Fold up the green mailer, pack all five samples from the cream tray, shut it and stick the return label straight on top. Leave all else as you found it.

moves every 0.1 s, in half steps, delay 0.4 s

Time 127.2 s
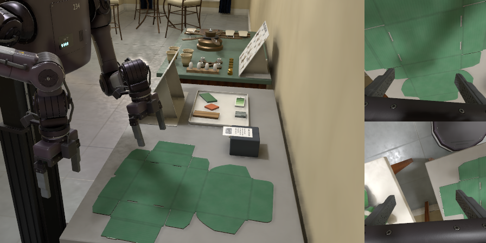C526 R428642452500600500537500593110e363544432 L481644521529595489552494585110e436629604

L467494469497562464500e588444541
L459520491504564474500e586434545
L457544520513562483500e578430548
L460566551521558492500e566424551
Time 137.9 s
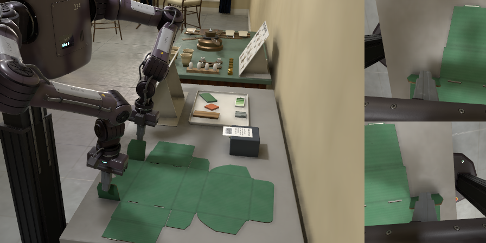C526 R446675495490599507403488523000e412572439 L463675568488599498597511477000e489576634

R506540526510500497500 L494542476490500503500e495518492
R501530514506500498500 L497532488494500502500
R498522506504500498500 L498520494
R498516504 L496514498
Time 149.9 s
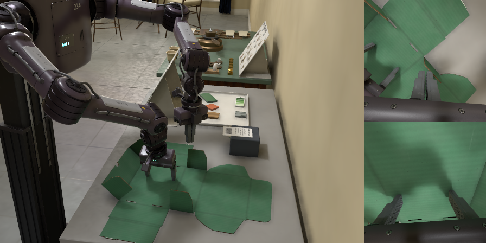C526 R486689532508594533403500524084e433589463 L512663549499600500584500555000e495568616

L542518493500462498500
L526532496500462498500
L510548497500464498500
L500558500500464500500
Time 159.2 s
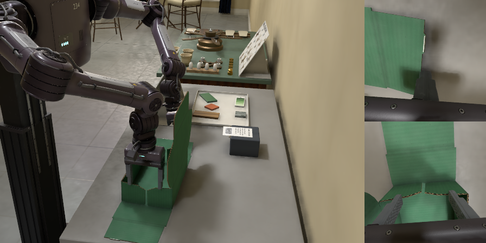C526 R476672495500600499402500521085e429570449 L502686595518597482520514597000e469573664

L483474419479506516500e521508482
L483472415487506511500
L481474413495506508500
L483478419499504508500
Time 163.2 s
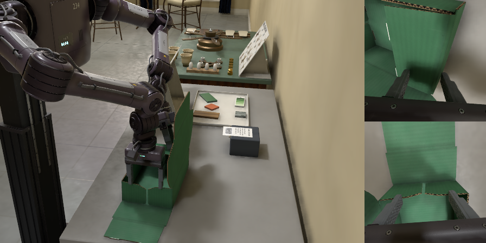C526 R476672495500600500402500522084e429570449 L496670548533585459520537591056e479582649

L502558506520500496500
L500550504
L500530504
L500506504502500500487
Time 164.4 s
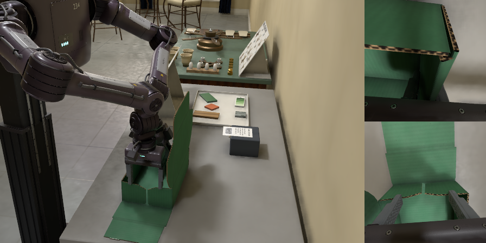C526 R476672495500600500402499522085e429570449 L496685552546588490521500598019e483593630

hold
hold
L504504502
L506512502498502502500
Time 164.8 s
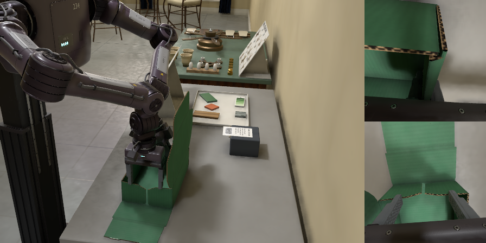C526 R476672495500600501402499522085e429570449 L496685553546588491521499598009e483592630

L506516502
L506520502
L504526502
L504530502500500502504
L502530502
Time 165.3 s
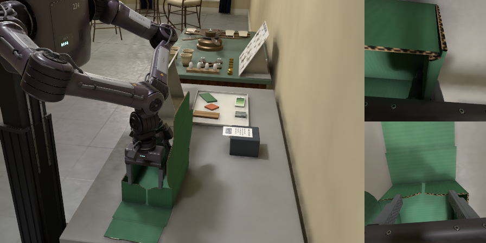C526 R476672495500600501402500522085e429570449 L496686553546588490521500598009e484591630

L502530502500500500510
L502530502500500500504
hold
L504528502
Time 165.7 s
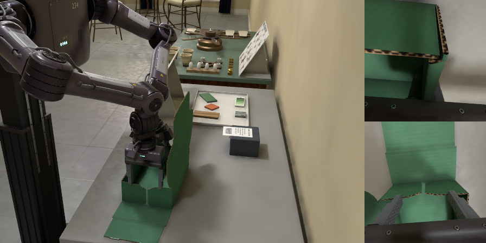C526 R476672495500600501402500522085e429570450 L497686553546588490521500598009e483592630

L506528504
hold
hold
hold
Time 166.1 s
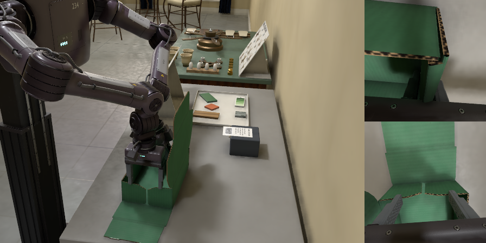C526 R476672495500600501402499522085e429570450 L496687553544589489522501598016e483592630

L508506503
L508486501504498494516e504498498
L508480495501498492500
L503486486500500494518
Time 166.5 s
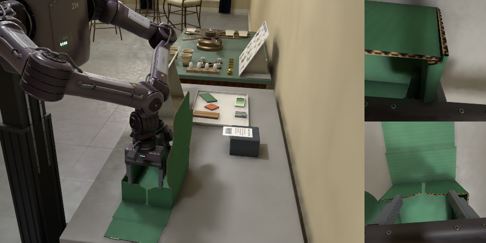C526 R476672495500600501402500522085e429570450 L496687553543590489522502598014e483592630

L497500488
L497508490500500498500
hold
L500502500500500500495
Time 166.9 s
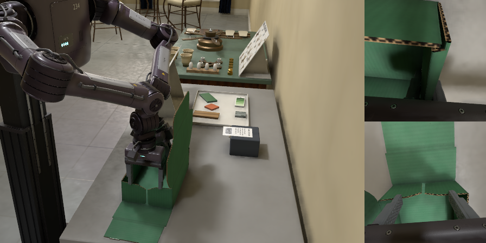C526 R476672495499600501402499522085e429570449 L497685552545589490522501598014e484591630

L500498500
L502496502502500500483
L503496508
L502496504498500500491
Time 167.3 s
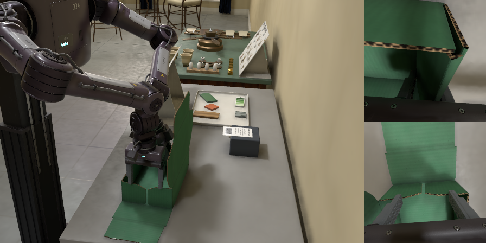C526 R476672495500600501402499522085e429570449 L497686551546588489522501598032e484592629

L502498506
L502496502500500500497
L502494502
L502492502
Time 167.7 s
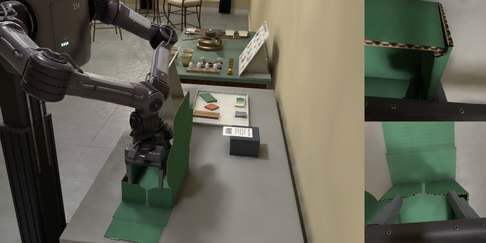C526 R476672495500600500402499522085e429570449 L497685553546589490522500598010e483592630

hold
hold
hold
L500506502
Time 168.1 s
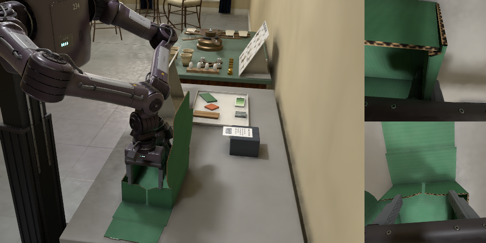C526 R476672495500600501402499522085e429570449 L497684553546588491521499598009e483592630

L500516502
L500520502
L500520502
L500524502
L498528502e503500490
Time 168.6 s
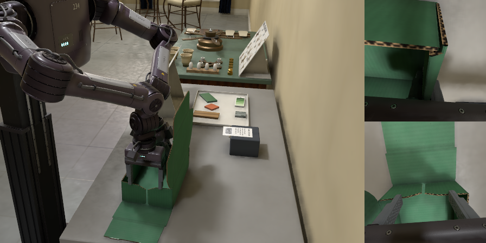C526 R476672495500600501402500522085e429570449 L497685553546588491521499598009e483592630

L498530502
L498532502500500500504
L498530502500500500500
hold
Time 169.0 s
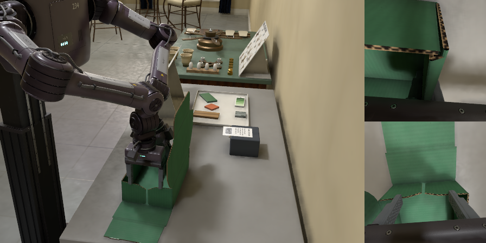C526 R476672495500600501402500522085e429570450 L497686553546588490521500598009e483592630

hold
L500526502
L500526502
L502528502
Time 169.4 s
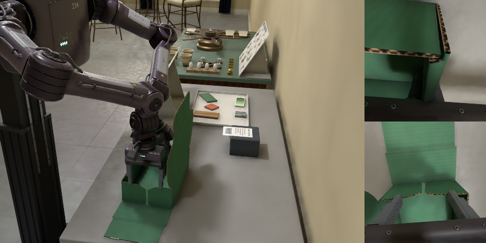C526 R476672495500600501402500522085e429570450 L497687553546588490521500598009e484592630

hold
hold
hold
L502516502
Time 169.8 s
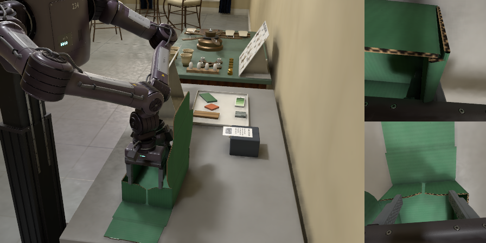C526 R476672495500600501402500522085e429570450 L497687553543590489522501598013e484592630

L502504502
L504498502
L504496500499500492495
L502496500
L502496500
hold
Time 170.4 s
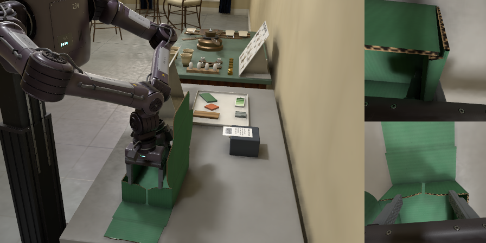C526 R476672495500600501402499522085e429570449 L497687553543590490522501598013e483592630

L500498500
L500498500
hold
L500504500500500500497
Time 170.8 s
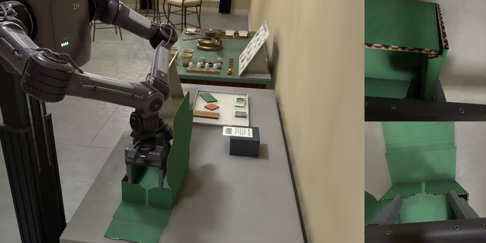C526 R476672495500600501402499522085e429570449 L497686553546588489522501598014e483591631

L500510502
L500514502
L500520502
L500524502
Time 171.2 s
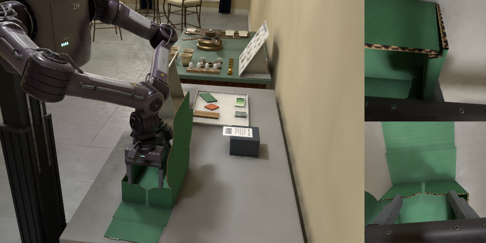C526 R476672495500600501402499522085e429570449 L497686553546588490521500598009e483592631

L498528502500500502507
L498532502
L498534502
L498534502
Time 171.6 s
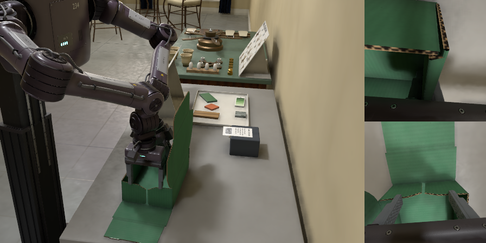C526 R476672495500600501402500522085e429570450 L497686553546588490521500598009e483592630

hold
hold
hold
hold
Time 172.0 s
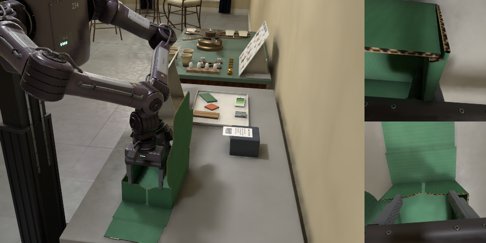C526 R476672495500600501402500522085e429570450 L497687553545589490521500598010e483592630

hold
hold
L502528500500500494510
L502528500500500494504
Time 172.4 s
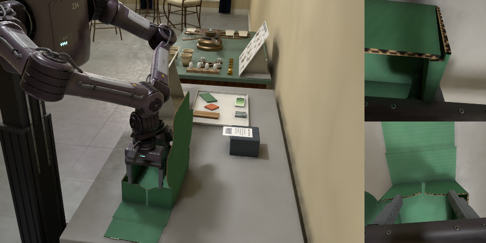C526 R476672495500600501402499522085e429570450 L497688553543590490521500598010e483593630

hold
L502526500
hold
hold
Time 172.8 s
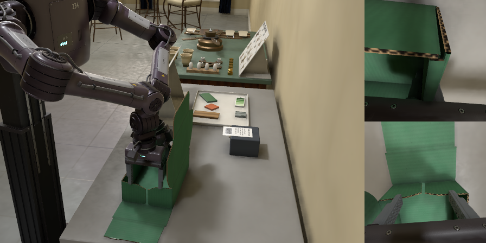C526 R476672495500600501402499522085e429570450 L497688553543590490521500598010e483593630

hold
hold
hold
R496506494498516500500 L502518502501500492494e505498490
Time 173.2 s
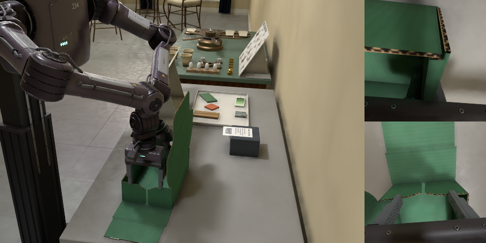C526 R476672495500600501402499522085e429570450 L497688553542590490521501598014e483593630

R496488494498532500500 L502512502e507494491
R496472500500538500500 L502508502e504496496
R496460502500538500500 L502504502
R498462498500538500500 L502502502
R500468494500538500460 L500500500
R503478488500538500460 L500498500
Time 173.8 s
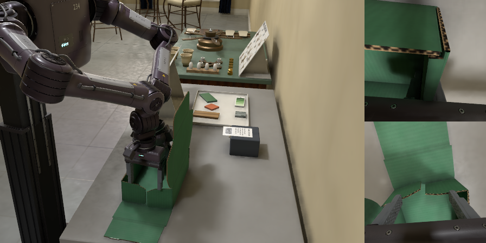C526 R476671494499600500407499536086e428570449 L497687553543590490522500598014e483592630

R505486482500538500460 L502496504500500496497
R508494477500538500500 L508496521
R510502471500538500460 L515498541
R512506469500538500460 L521500559
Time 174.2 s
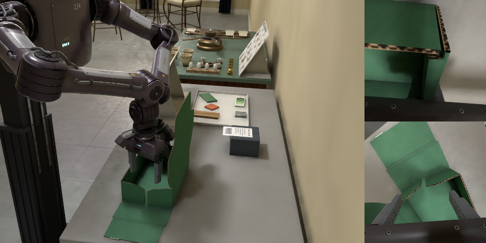C526 R476663493499600500421499562086e426568447 L497687553544589490522500598010e483592630

R511510467500538500460 L526500568e498462548
R511516467500538500461 L526500570
R510520469500538498500e498506500 L526500568
R506522475500538498500 L523500560
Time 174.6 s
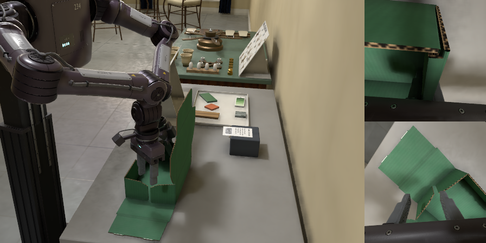C526 R478662487499600501443499582046e424569445 L500686559545589490522500598009e483589635

R504524480500538500500 L520502551
R503532484500536500500 L510510529
R501536488500536498500 L503516512
R499538490500538500500 L500518504
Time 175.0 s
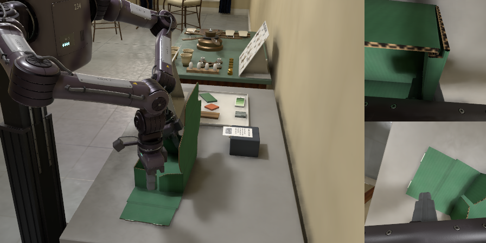C526 R481666480500600501469499595000e422570444 L506686574545589490522500598009e481581646

R498542494500538500500
R500548498500532500500 L498516504500500496500
R500554498500526500500
R500558500500516500500
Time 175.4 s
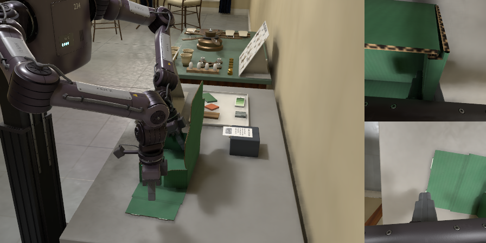C526 R482673477500600501497499600000e422574445 L508687579545589490521500598009e479579651

R500554500
R500532500
hold
hold
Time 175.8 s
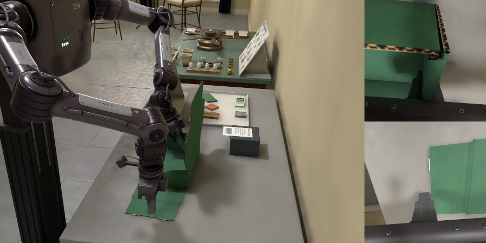C526 R481684476500600501521499598000e422580447 L508687579545589490521500598009e479579651

hold
hold
hold
R500498504
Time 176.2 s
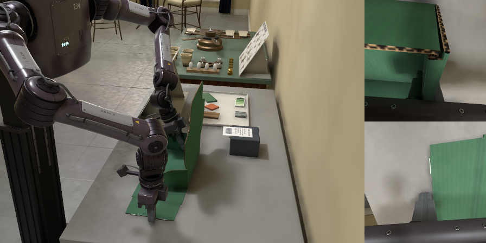C526 R482690476500600501521499598000e422584450 L508687579545589490521500598009e479579651

R502498504
hold
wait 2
R502506500498500500500
R504512500
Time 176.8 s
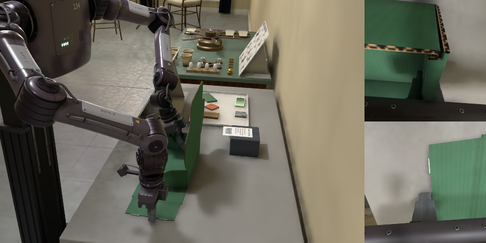C526 R482690476500600501521499598000e423584450 L508687579545589490521500598009e479579651

R505510508e513502511
R505506514e513498509
R505504518500500498500
R506502520
R505498516501498486500
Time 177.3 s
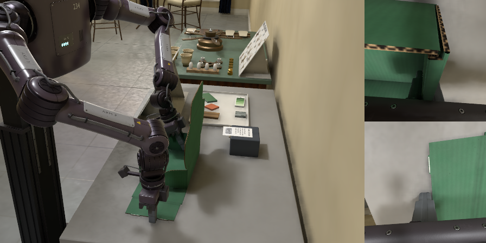C526 R482691476500600500521500598000e423585451 L508687579545589490521500598009e479579651

R503492514502500474500
R503482516509502467500
R504474520517500466500
R504466522526500476500
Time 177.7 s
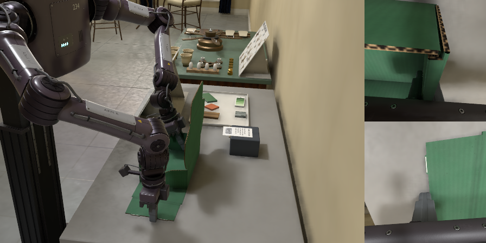C526 R483691477501600499521501598000e425584451 L508687579545589490521500598009e479579651

R504460524535500487500
R507462534540498495500
R510466543540496499500
R511468559538494501500
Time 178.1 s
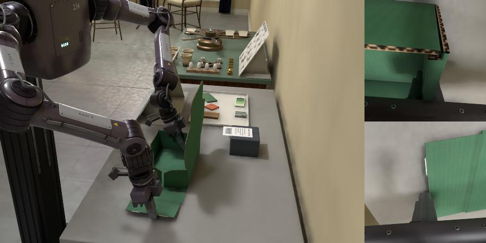C526 R483687478523597506521489597000e412583442 L508687579545589491521500598009e479579651

R514470575536494503500e519504509
R517472581527494506500
R519470583517494507500
R517472589508494505500
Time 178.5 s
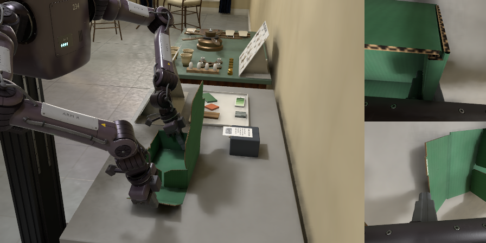C526 R484679482526591531520463591000e404581438 L508687579545589491521500598009e479579651

R517478583504496506500
R510486553502498504500
hold
hold
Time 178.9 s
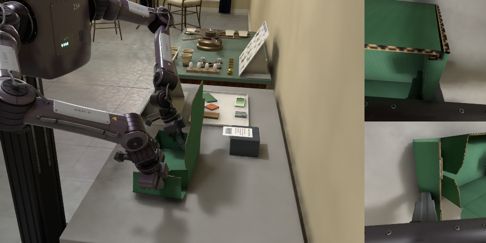C526 R488673499521586547518449584000e409582441 L508687579545589491521500598009e479579651

R500500502
hold
R498504498
R494522470500500502500
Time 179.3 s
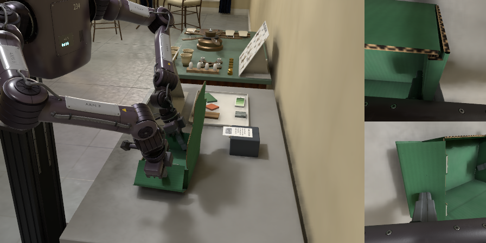C526 R490671508518586548518449584000e415583444 L508687579545589490521500598009e479579651

R487544443500498504500
R487558437496496506500e508502505
R487564445491496509500
R494558472489496509500
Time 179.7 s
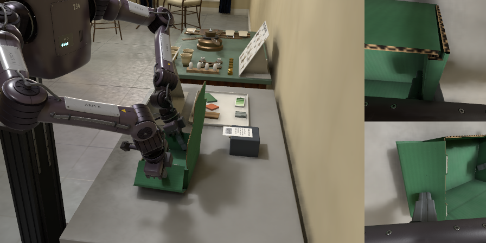C526 R489672507518585549518448584000e415583444 L508687579545589490521500598009e479579651

R500546502491498507500
R504526520492500503500
R504508524494500500500
R504494520496504494500
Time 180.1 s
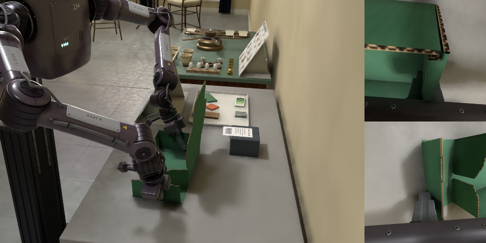C526 R487685494512588546518453586000e416584445 L508687579545589491521500598009e479579651

R504480522497506486500
R504466526505506484500
R504454528513506485500
R509450535519504486500
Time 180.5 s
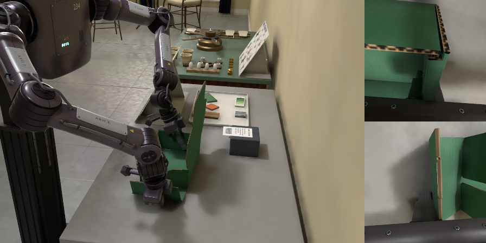C526 R487690496509590541519457588000e420587449 L508687579545589490521500598009e479579651

R514450543521502488514
R516462545521502492500
R516476545520502494536e502504504
R513490535516500495500
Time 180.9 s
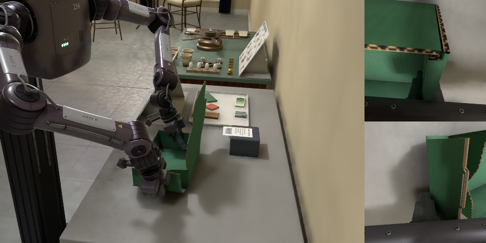C526 R488682501522587544519452585000e413586444 L508687579545589491521500598009e479579651

R512496523512500495540
R508488505507502493540
R504472496503506492540
R505474514495510490529
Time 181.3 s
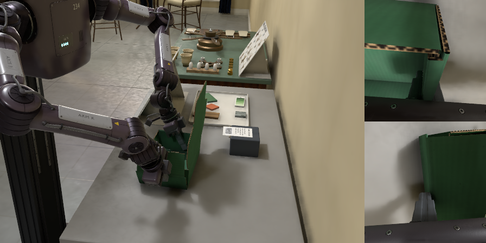C526 R491675509526578556517439577000e411587444 L508687579545589491521500598009e479579651

R511486539485512487511
R517494557475512488500
R517496561469512488493
R512500545465510491500
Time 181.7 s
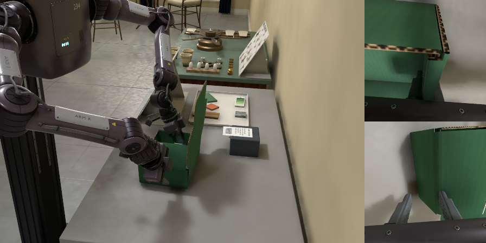C526 R493672510532575558516435574056e409587443 L508687579545589490521500598009e479579651

R506504526463508493500e544502526
R503506512461506493500
R502512504461506495500
R500520502462504497500
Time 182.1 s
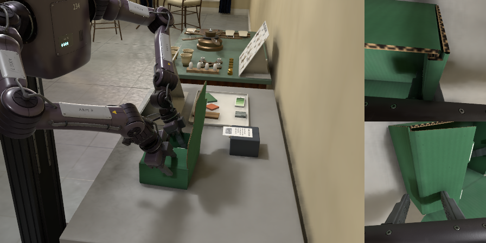C526 R496670520542580543517447583056e411589445 L508687579545589490521500598009e479579651

R500532500462502499489
R498544496462502503500
R497552492466500507484e537518555
R497550492480500504500e523510536
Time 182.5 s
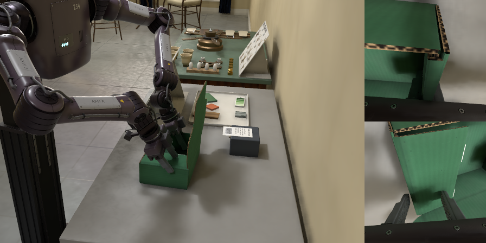C526 R497672524548586514520474594057e420590452 L508687579545589490521500598009e479579651

R498546496
R498532496500500502500
R498506496500500502486
R497496492
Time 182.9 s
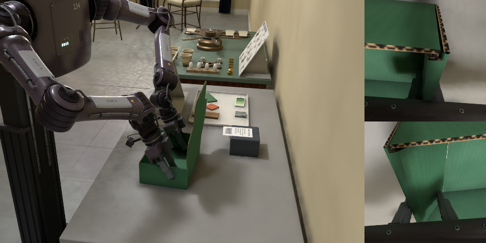C526 R497681523547588491521499598041e429594462 L508687579545589490521500598009e479579651

R498494494502498500490
R497496488500500500490
R497498486498500500490
R497498486498500500490
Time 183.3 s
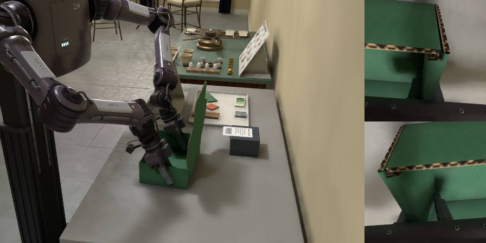C526 R496685522546588489521501598030e429595464 L508687579545589490521500598009e479579651

R497498486498500500490
R499498488498500500490
R499498490496500500491
hold
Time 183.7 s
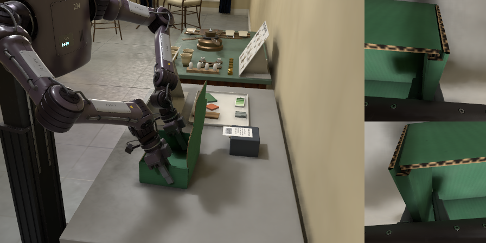C526 R496685521546588491521499598024e428595462 L508687579545589490521501598009e479579651

hold
R502500496500500506494
R500500496501500512500
hold
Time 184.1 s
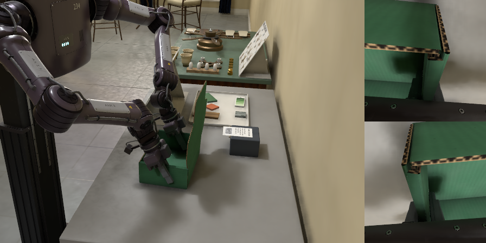C526 R495685519546588491521499598013e428594461 L508687579545589490521501598009e479579651

hold
R500498500502500502500
hold
hold
